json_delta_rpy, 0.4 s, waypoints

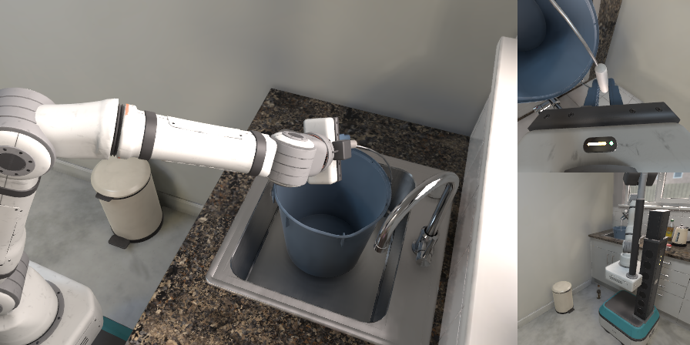R 516 -516 1005, 80 -20 -56, 59 35 73, 16. Camera -119 -634 1673, 58 27 -77, 41 -91 -1

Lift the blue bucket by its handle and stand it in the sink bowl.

{"arm": {"position": {"x": -0.5, "y": 0.7, "z": -6.1}, "rotation": {"roll": 0.0, "pitch": -0.1, "yaw": 0.0}, "grip": 0.00}}
